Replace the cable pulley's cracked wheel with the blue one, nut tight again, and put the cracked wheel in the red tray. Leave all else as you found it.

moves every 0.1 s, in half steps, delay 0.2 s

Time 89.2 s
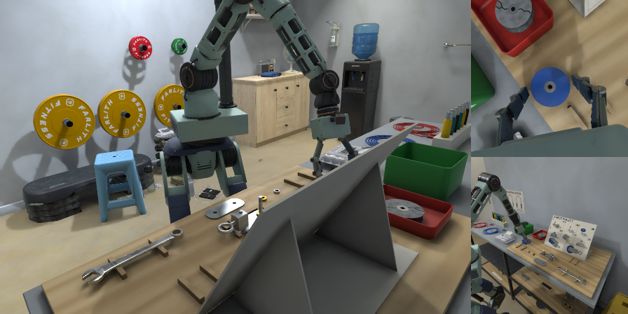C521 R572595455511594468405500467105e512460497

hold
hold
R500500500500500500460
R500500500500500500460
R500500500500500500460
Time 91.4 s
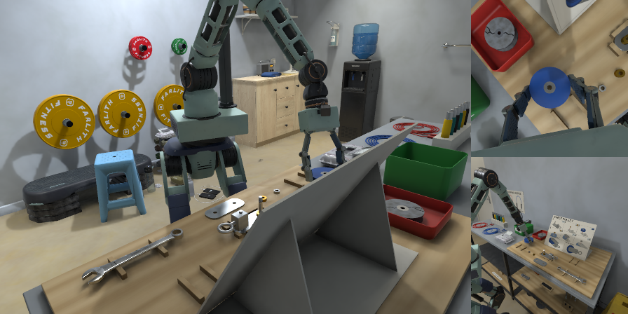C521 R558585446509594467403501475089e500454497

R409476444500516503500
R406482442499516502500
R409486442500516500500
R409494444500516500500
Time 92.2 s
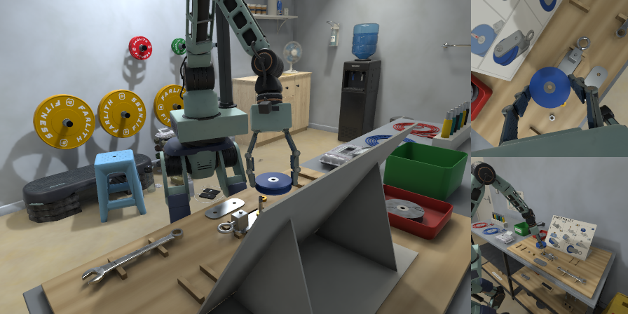C521 R519578421501594467400500499089e480449493

R492508494498502499500
R498504499
hold
hold
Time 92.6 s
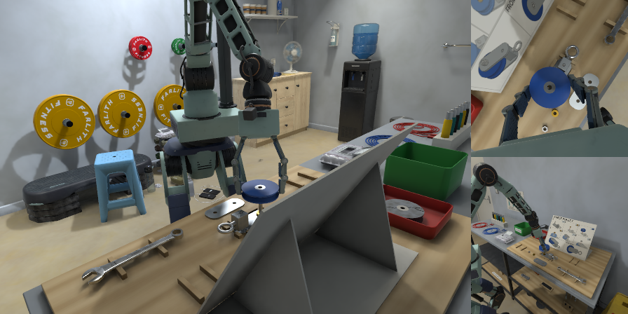C521 R512580417499594466400500503089e478451490

R502500501
R503502502
R500504503
R500506503
R502510501
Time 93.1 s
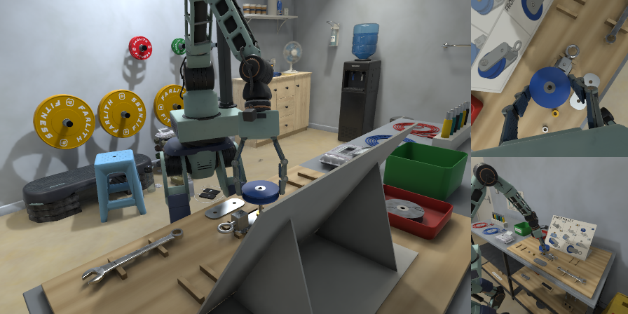C521 R512581417499594466400501503089e478451490

R501514498
R500520500
R500526500
R500536500
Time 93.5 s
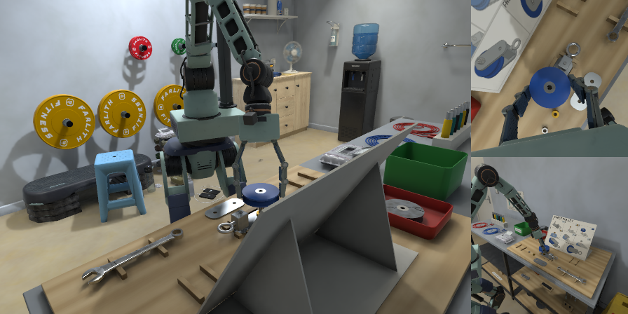C521 R512583417499594466400500503089e480452489

R500542500
R500528500
R500512500
R500504500
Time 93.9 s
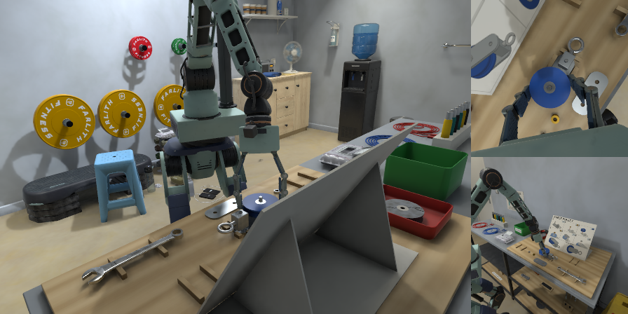C521 R512591417499594466400501503089e483455486

hold
hold
R500502500500500500517
hold
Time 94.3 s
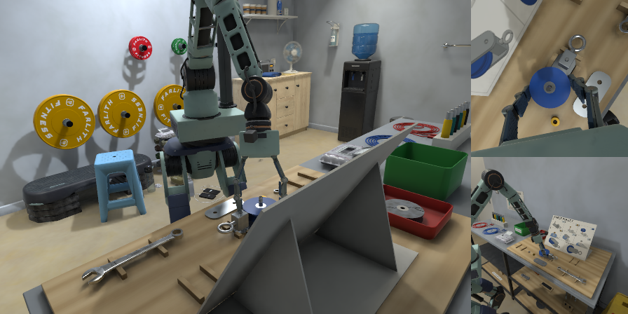C521 R512593417499594466400500503089e485456485

hold
hold
hold
hold
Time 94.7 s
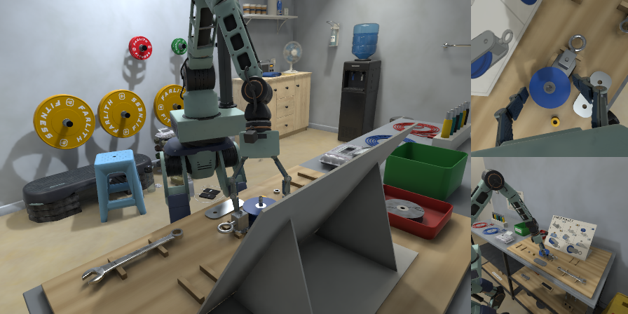C521 R512593417499594466400500503106e485456485

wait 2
R500492500
R500480503500500500496
R501468506
R500462510500498500481
R502468524502494501500
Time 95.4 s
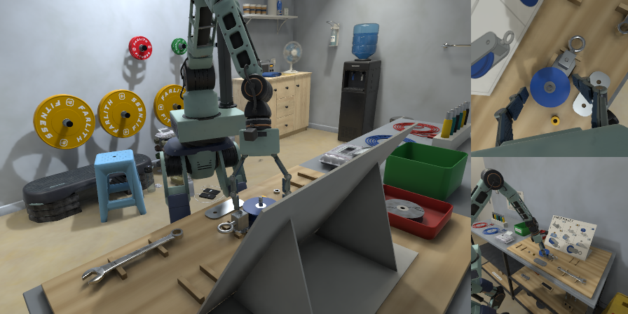C521 R512591417499594466400500503106e484455486

R507480542502492501467
R507496555502492501500
R512510563503490500464
R511520560503490500500
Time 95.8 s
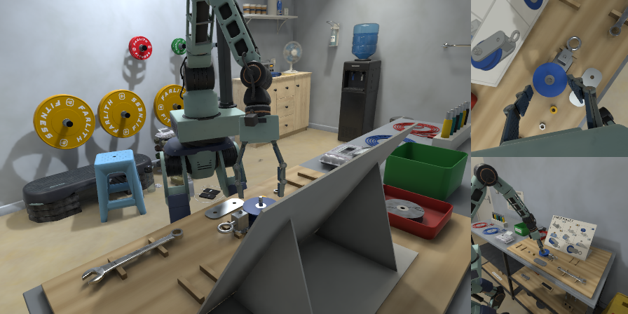C521 R513584423500594466400500499081e481450492

R507522555502490501483
R507516542502492501500
R504512525
R502508511501498498500
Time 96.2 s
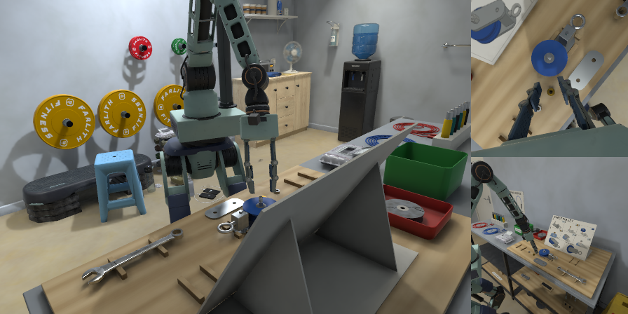C521 R515588436503594467400500492039e484448497

hold
hold
hold
R500506500
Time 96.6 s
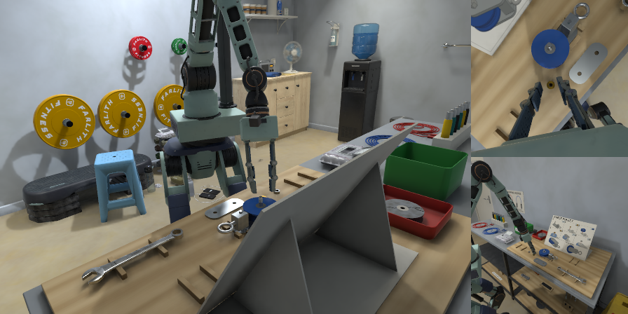C521 R515589439504595468401500490038e485448498

R500512500
R500516500
R500520500
R498518499
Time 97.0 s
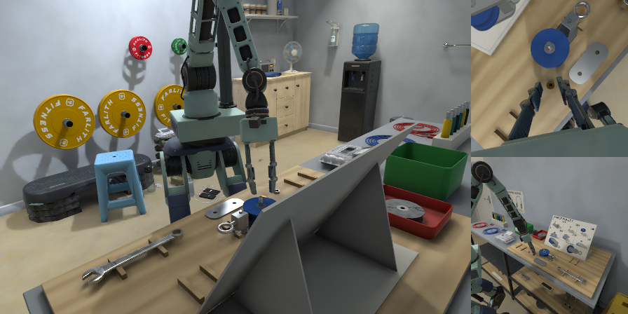C521 R515590439504595468401500490038e486448497

R500514500
R500510500
hold
hold
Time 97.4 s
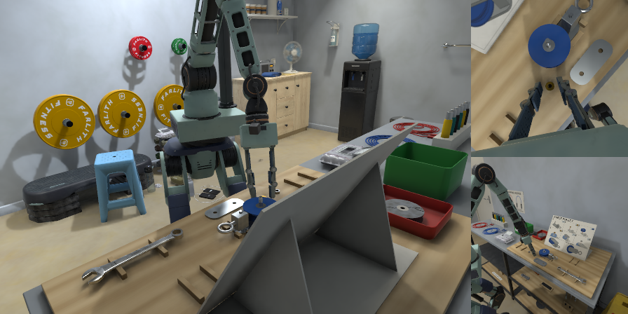C521 R515594439504595468401501490038e490450496

R500500500
R500500500500500500462
hold
R500500500
hold
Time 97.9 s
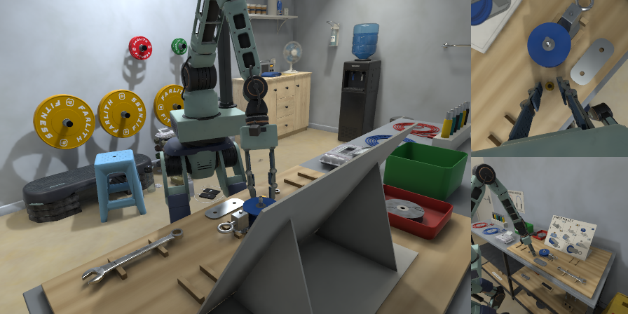C521 R515595439504595468401500490038e491450496

hold
hold
hold
hold
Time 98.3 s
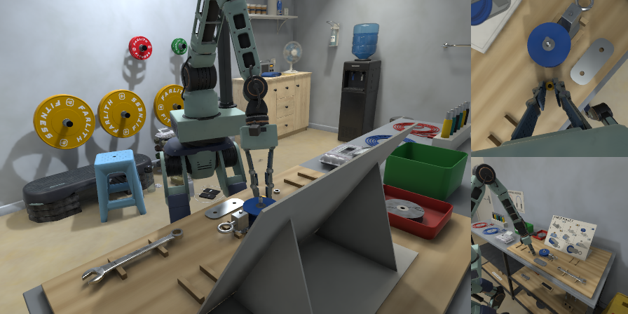C521 R515595439504595468401500490020e491450496

R501494498
R499484494
R497472483500504500500
R494462471500508500500
R491452454502510501500
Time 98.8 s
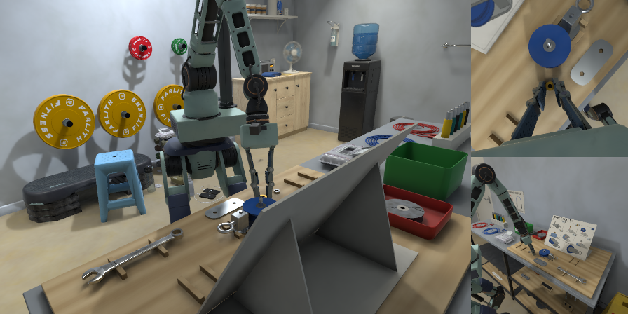C521 R515593439504595468401500490020e489450496

R490448439500512500500
R488454432500514500500
R488466437500512500500
R492482450498510499500
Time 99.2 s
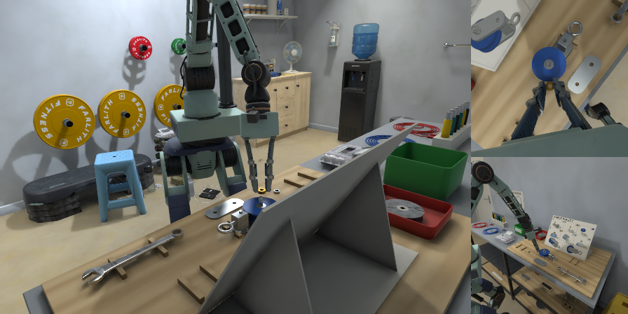C521 R514583429501595468400500497020e479448495

R495494466498506499500
R497502483
R499504494
R500504500
